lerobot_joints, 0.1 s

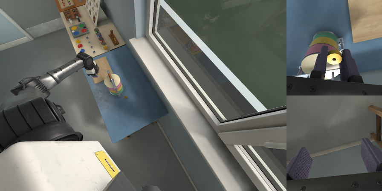R joints -36 29 -95 93 -41 -72 135, -288 -110 166, 0 0 -100, 42 91 0, 94. L joints -25 52 14 82 57 -72 -59, 260 641 230, 0 0 -100, 68 73 0, 26. Torso joints 678. Base. Head 46 69. Camera 199 41 1001, 25 26 -93, 72 -69 0
{"right_j1.pos": -36.3, "right_j2.pos": 28.8, "right_j3.pos": -94.7, "right_j4.pos": 92.7, "right_j5.pos": -40.9, "right_j6.pos": -72.4, "right_j7.pos": 135.1, "right_grip.pos": 100, "left_j1.pos": -24.6, "left_j2.pos": 52.3, "left_j3.pos": 13.6, "left_j4.pos": 81.9, "left_j5.pos": 57.2, "left_j6.pos": -72.1, "left_j7.pos": -58.6, "left_grip.pos": 27, "t1.pos": 678.2, "forward.pos": 0.0, "left.pos": 0.0, "turn_left.pos": 0.0, "pan.pos": 46.4, "tilt.pos": 68.8}

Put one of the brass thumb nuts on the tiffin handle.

{"right_j1.pos": -36.3, "right_j2.pos": 28.9, "right_j3.pos": -94.7, "right_j4.pos": 92.7, "right_j5.pos": -40.9, "right_j6.pos": -72.4, "right_j7.pos": 135.1, "right_grip.pos": 100, "left_j1.pos": -12.5, "left_j2.pos": 51.4, "left_j3.pos": 7.3, "left_j4.pos": 76.6, "left_j5.pos": 54.3, "left_j6.pos": -75.1, "left_j7.pos": -51.5, "left_grip.pos": 1, "t1.pos": 678.2, "forward.pos": 0.0, "left.pos": 0.0, "turn_left.pos": 0.0, "pan.pos": 46.3, "tilt.pos": 68.8}
